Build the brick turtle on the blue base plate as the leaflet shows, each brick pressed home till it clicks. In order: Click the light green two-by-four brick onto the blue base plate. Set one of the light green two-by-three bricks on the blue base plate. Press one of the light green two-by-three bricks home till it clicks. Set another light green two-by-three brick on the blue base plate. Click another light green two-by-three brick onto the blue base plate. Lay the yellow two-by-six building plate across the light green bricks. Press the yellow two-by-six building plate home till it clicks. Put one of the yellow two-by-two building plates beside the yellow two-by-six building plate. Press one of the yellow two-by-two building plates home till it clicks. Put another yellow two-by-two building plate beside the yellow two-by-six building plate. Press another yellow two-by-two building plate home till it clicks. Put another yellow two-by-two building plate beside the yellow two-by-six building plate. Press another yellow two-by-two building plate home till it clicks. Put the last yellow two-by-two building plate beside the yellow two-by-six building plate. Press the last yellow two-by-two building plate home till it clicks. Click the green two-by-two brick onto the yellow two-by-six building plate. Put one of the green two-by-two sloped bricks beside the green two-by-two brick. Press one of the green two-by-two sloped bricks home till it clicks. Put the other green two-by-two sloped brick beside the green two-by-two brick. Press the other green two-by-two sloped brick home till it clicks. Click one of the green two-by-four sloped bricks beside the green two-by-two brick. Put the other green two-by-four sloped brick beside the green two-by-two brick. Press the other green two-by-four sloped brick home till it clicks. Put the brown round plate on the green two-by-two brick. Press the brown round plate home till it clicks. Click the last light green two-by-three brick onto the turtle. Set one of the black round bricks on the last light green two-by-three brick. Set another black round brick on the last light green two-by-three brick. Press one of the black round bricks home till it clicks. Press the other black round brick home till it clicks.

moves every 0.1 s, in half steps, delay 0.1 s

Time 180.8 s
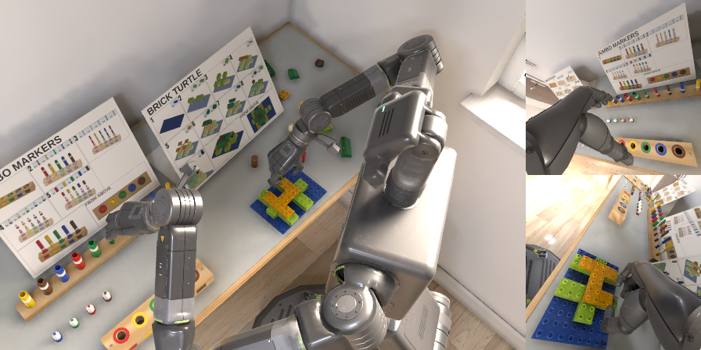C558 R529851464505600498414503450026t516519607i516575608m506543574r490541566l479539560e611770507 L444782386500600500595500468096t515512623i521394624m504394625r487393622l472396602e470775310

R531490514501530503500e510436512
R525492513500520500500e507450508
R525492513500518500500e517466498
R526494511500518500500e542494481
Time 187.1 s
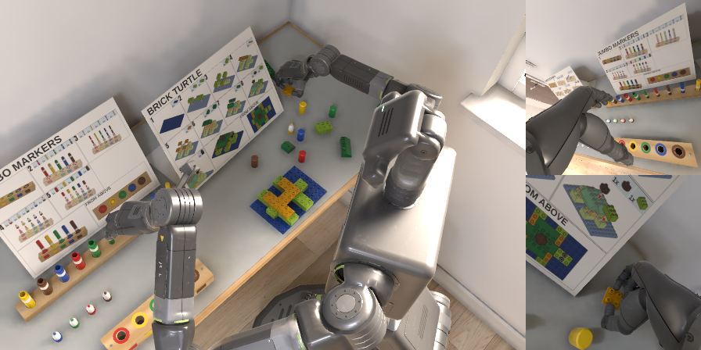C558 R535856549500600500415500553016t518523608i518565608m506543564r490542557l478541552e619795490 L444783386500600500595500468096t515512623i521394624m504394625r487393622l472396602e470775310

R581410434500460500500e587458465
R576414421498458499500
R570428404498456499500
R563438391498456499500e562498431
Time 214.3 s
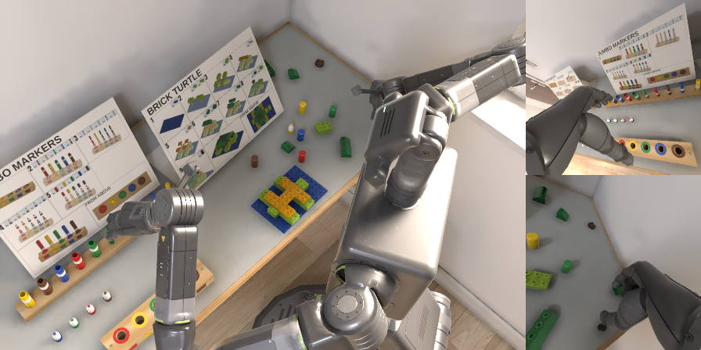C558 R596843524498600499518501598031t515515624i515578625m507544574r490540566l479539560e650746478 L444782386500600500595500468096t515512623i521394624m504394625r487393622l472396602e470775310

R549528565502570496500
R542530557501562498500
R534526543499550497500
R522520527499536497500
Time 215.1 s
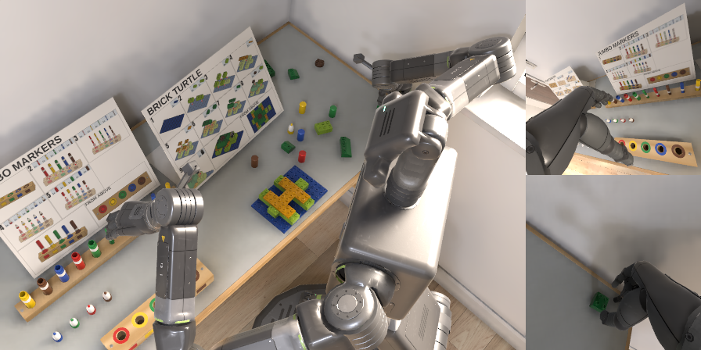C558 R608851539500600500569500572031t515515624i515578625m507544574r490540566l479539560e644755487 L444782386500600500595500468096t515512623i521394624m504394625r487393622l472396602e470775310

R498528499t500502500i500498500e491514509
R498556499t500505500i500495500e482524517
R497556501t500505500e478526520
R498534499t500505500i500496500
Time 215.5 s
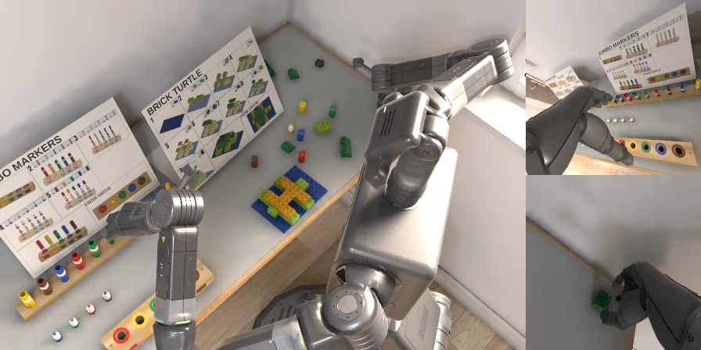C558 R609858539500600500569500572027t515518624i515575625m507544574r490540566l479539560e641758490 L444782386500600500595500468096t515512623i521394624m504394625r487393622l472396602e470775310

R498512499t500504500i500496500
R499502497t500504500i500496500
Rt500504500
Rt500504500i500497500
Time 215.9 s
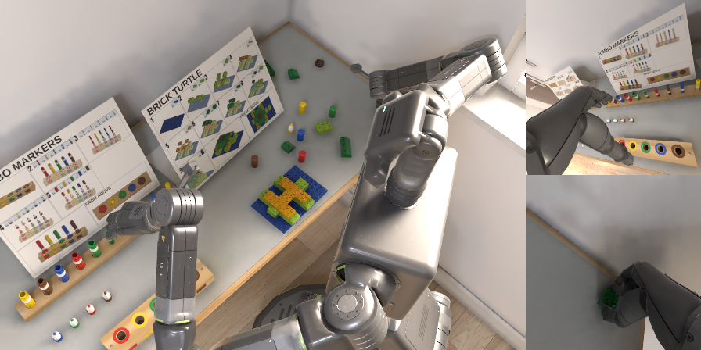C558 R609861539500600500569500572019t515522624i515570625m507544574r490540566l479539560e640759490 L444782386500600500595500468096t515512623i521394624m504394625r487393622l472396602e470775310

Rt500504500i500497500
Rt500504500i500496500
Rt500504499i500496499
Rt501513497i502488497m500499497r500500497l500500498
Rt502521494i503480494m500500497l500500497
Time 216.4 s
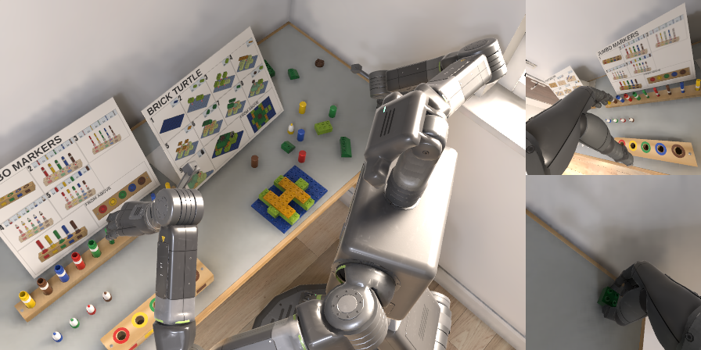C558 R609861539500600500569500572015t515526624i515568625m507544573r490540566l479539559e640759490 L444782386500600500595500468096t515512623i521394624m504394625r487393622l472396602e470775310

R498486499t502522493i503479493m500500497l501500497
R496466498500498500500t502523493i503478493m500500497r500500497l501500497
R485452485500484500500m500500497
R469448465500460500500t502522493m500500497r500500497l500500497
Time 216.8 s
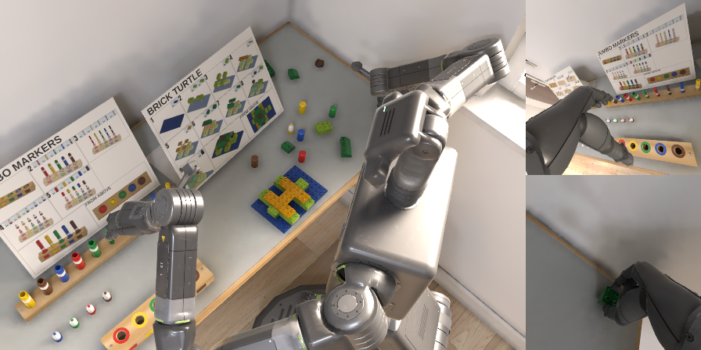C558 R608857539500600500568500573014t515527624i516567625m507544570r490540562l480539556e641758489 L444782386500600500595500468096t515512623i521394624m504394625r487393622l472396602e470775310

R451452447500440500500m500500497r500500497
R438458433500428500500
R430466426500422500500m500500497r499501497l500501498e520464475
R428474423500420500500e517472477
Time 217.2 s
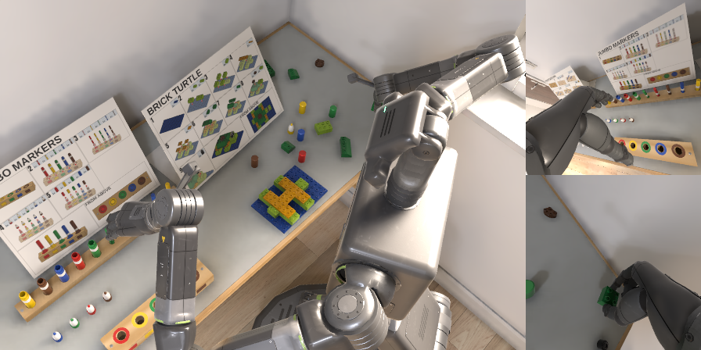C558 R597848526500600500526500597014t515527624i516567625m507544566r490540559l479539553e647749483 L444782386500600500595500468096t515512623i521394624m504394625r487393622l472396602e470775310

R424478421500418500500
R426484422500420500500m500501498r500501499l500501499
R424486421499420502500
R424490421499420502500
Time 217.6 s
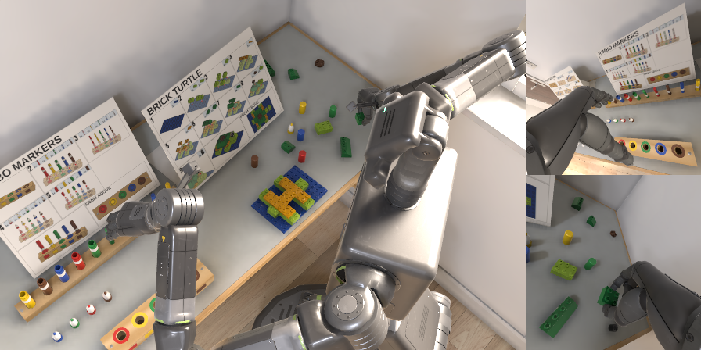C558 R584845513501600500476500597014t515527624i516567625m507545564r490541557l479540552e648744482 L444782386500600500595500468096t515512623i521394624m504394625r487393622l472396602e470775310

R426492422500422500500t503522493r500501499l500501499
R427494420500420500500
R425496419498420499500
R423498420497420501500
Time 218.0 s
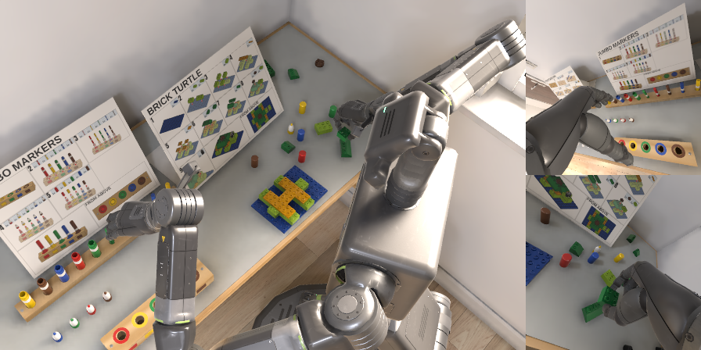C558 R567843495501600500424500564014t516527624i516567625m507545563r490542556l478541551e642741489 L444782386500600500595500468096t515512623i521394624m504394625r487393622l472396602e470775310

R424500421499420502500
R424502421500420500500
R426504422500422500500
R424506421498422499500
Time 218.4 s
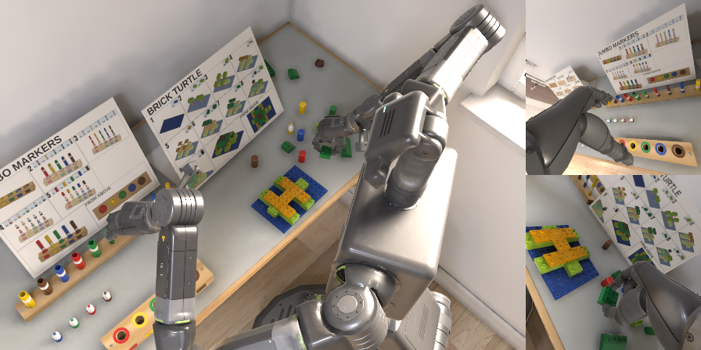C558 R552844479501600501401500514014t516527624i516567625m507545563r490542556l478541551e627742501 L444782386500600500595500468096t515512623i521394624m504394625r487393622l472396602e470775310

R430506424500424500500
R432508427500428500500
R437510435500432500500
R437514435500434500500
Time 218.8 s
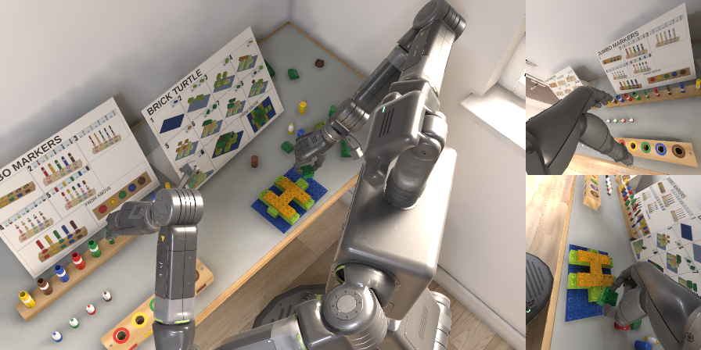C558 R539846465501600500407501464014t516527624i516567625m507545563r490542556l478541551e609749511 L444783386500600500595500468096t515512623i521394624m504394625r487393622l472396602e470775310

R439516436499434502500
R449516443499442502500
R462514457500454500500e429534510
R480508473500474500500
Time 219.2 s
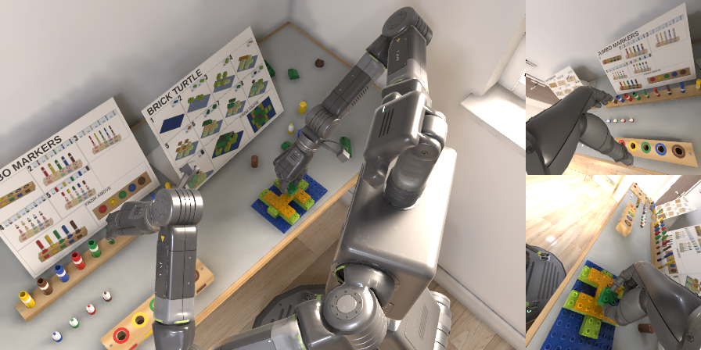C558 R528850454500600500428500431009t516530623i517564624m507545563r490542556l478541551e594760514 L444783386500600500595500468096t515512623i521394624m504394625r487393622l472396602e470775310

Rt501520494r500501500
R503506499500498500500
hold
hold
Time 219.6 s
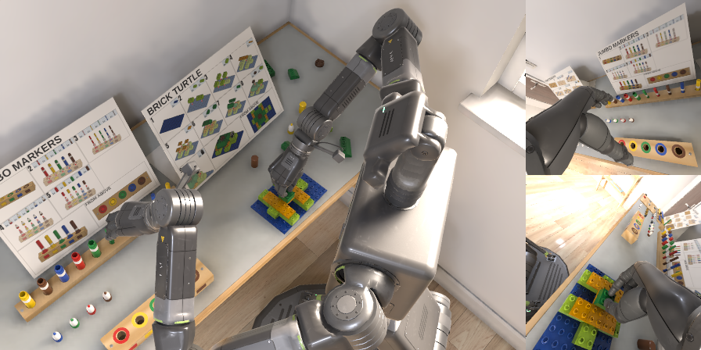C558 R527850452500600500432500427000t517536623i517557623m507545563r490543556l478541551e592760514 L444782386500600500595500468096t515512623i521394624m504394625r487393622l472396602e470775310

hold
R502486501
R495468504503500499500
R469458515503496499500
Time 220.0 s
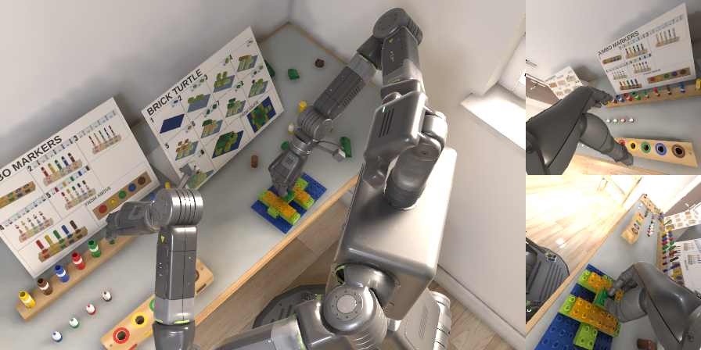C558 R527847453500600500432500427000t517537623i517557623m507545563r490543556l478541551e593759514 L444783386500600500595500468096t515512623i521394624m504394625r487393622l472396602e470775310

R441466525503492499500
R414486538503490499500
R399510544504488497500
R402532543504488497500
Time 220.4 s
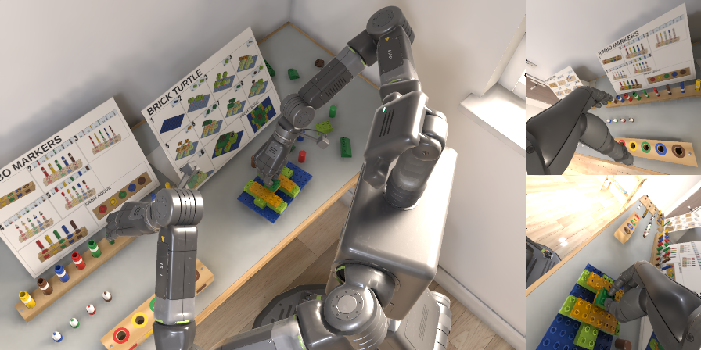C558 R512844460501600502437503423000t516537623i517557623m507545563r490543556l478541551e583760515 L444783386500600500595500468096t515512623i521394624m504394625r487393622l472396602e470775310

R415546536504490497500
R439548524504492500500
R460542515504494500500e451520490
R487538511
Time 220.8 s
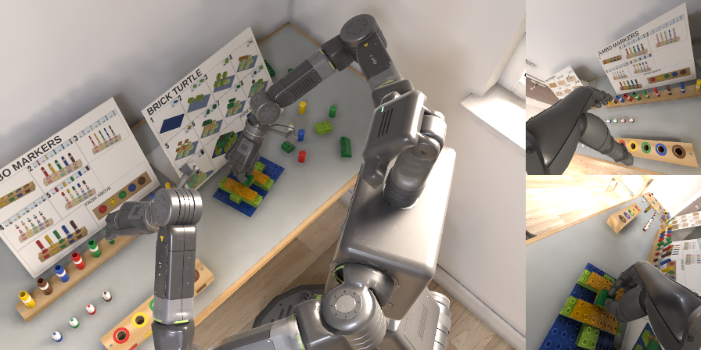C558 R498850465502600504442504419000t517535623i518556622m507545563r490543556l478541551e570765513 L444782386500600500595500467096t515512623i521394624m504394625r487393622l472396602e470775310

hold
hold
hold
hold
